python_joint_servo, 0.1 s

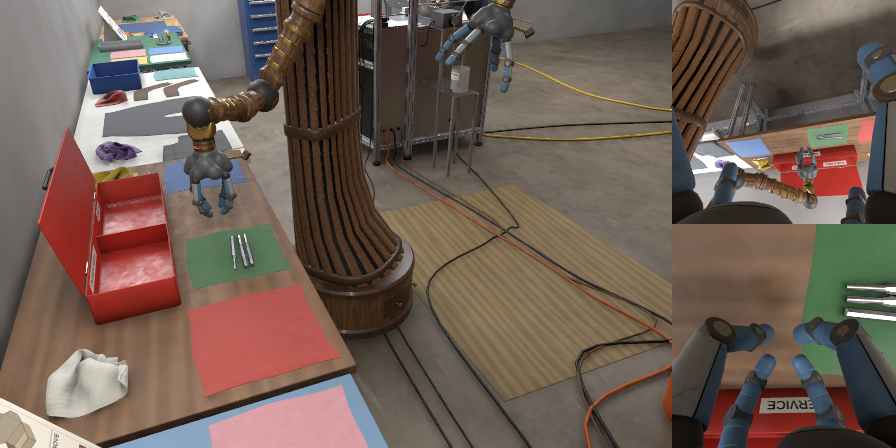R joints -32 -30 109 97 30 -105 13, 11 -796 919, 1 0 -100, 9 -100 0, 37, tips 0 -28 179, 28 0 179, 0 28 179, -28 0 179. L joints -1 84 -82 79 101 -89 -111, 561 -263 1240, -29 -18 -94, 94 -22 -25, 195, tips 0 110 179, 146 0 157, 0 -110 179, -146 0 157. Torso joints 531. Base. Camera 984 -1693 1599, -46 73 -51, 86 51 -3
right.servo_j([-0.553, -0.525, 1.909, 1.687, 0.518, -1.831, 0.225])
right.gripper.move(0.037)
right.move_thumb(0.000, -0.028, 0.179)
right.move_index(0.028, 0.000, 0.179)
right.move_middle(0.000, 0.028, 0.179)
right.move_ring(-0.028, 0.000, 0.179)
left.servo_j([-0.023, 1.459, -1.428, 1.381, 1.756, -1.550, -1.937])
left.gripper.move(0.195)
left.move_thumb(0.000, 0.110, 0.179)
left.move_index(0.146, 0.000, 0.157)
left.move_middle(0.000, -0.110, 0.179)
left.move_ring(-0.146, 0.000, 0.157)
torso.move(0.531)
base.move(0.000, 0.000, 0.000)

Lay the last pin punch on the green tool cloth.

right.servo_j([-0.422, -0.511, 1.863, 1.734, 0.510, -1.854, 0.137])
right.move_thumb(0.000, -0.029, 0.179)
right.move_middle(0.000, 0.027, 0.179)
right.move_ring(-0.027, 0.000, 0.179)
left.servo_j([-0.023, 1.459, -1.428, 1.383, 1.755, -1.550, -1.936])
left.move_index(0.146, 0.000, 0.158)
